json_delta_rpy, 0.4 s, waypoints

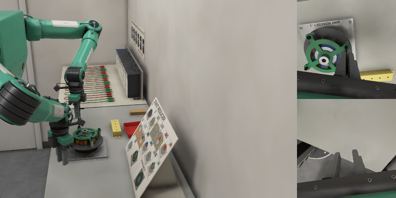R 348 -238 121, -1 0 -100, 70 -72 -1, 26. L 363 119 156, 0 0 -100, 17 99 0, 5. Base. Camera 610 -1414 843, 6 93 -37, 100 -6 1

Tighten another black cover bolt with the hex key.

{"right": {"position": {"x": -0.2, "y": -1.1, "z": -0.2}, "rotation": {"roll": 0.1, "pitch": 0.0, "yaw": 0.0}}, "left": {"position": {"x": 0.9, "y": -2.7, "z": -0.1}, "rotation": {"roll": 0.3, "pitch": 0.1, "yaw": 55.6}, "grip": 0.00}, "base": {"forward": 0.0, "left": 0.1, "turn_left": 0.0}}
